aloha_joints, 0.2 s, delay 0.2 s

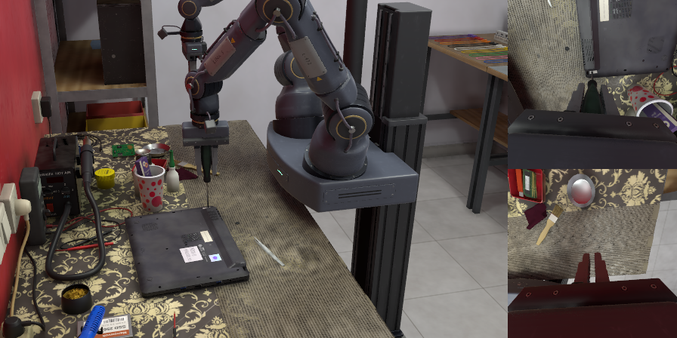R joints 0 3 -23 111 -20 60 -13, 341 -378 233, 0 0 -100, 0 -100 0, 8. L joints -10 34 15 117 -39 46 138, 377 87 131, 0 0 -100, 99 -11 0, 26. Torso joints 498. Base. Camera 588 1452 747, -22 -89 -41, -97 23 1
[-0.172, 0.589, 0.257, 2.039, -0.674, 0.800, 2.401, 0.24, -0.004, 0.052, -0.398, 1.945, -0.349, 1.039, -0.234, 0.07, 0.498, 0.000, 0.000, 0.000]

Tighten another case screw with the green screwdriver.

[-0.209, 0.598, 0.206, 2.042, -0.658, 0.770, 2.555, 0.00, -0.004, 0.053, -0.398, 1.944, -0.349, 1.038, -0.234, 0.08, 0.498, 0.000, 0.000, 0.000]
